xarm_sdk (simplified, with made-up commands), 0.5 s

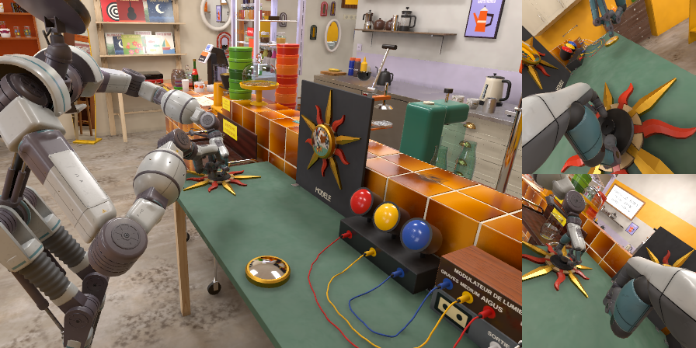R 579 86 144, 32 19 -93, 66 66 36, 0, tips 30 54 100, 26 60 154, 8 55 93. L 602 373 27, 1 -3 -100, -46 89 -3, 26, tips 25 -26 133, 25 -90 135, 9 -54 90. Base. Camera 572 -1304 707, 12 92 -38, 99 -12 2
right.set_servo_cartesian([578.7, 86.5, 144.1, 158.9, 5.0, 133.2])
right.set_gripper_position(0)
right.move_thumb(29.7, 54.1, 99.9)
right.move_index(25.8, 59.8, 153.7)
right.move_middle(8.0, 54.8, 93.0)
left.set_servo_cartesian([601.9, 373.3, 26.5, -178.0, -0.3, -152.6])
left.set_gripper_position(182)
left.move_thumb(24.8, -25.9, 133.3)
left.move_index(24.8, -89.7, 134.9)
left.move_middle(9.0, -53.9, 90.2)
base.move(0.0, 0.0, 0.0)

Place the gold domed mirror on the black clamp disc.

right.set_servo_cartesian([578.8, 72.2, 144.3, 159.2, 5.4, 132.3])
right.move_thumb(30.1, 55.0, 100.7)
right.move_index(25.5, 59.3, 154.2)
right.move_middle(8.0, 54.8, 92.9)
left.set_servo_cartesian([601.8, 372.2, 40.6, -178.0, -0.3, -152.6])
left.set_gripper_position(181)
left.move_thumb(24.8, -25.9, 133.0)
left.move_index(24.8, -90.4, 134.5)
left.move_middle(8.0, -54.1, 93.1)
base.move(0.1, 0.0, 0.0)
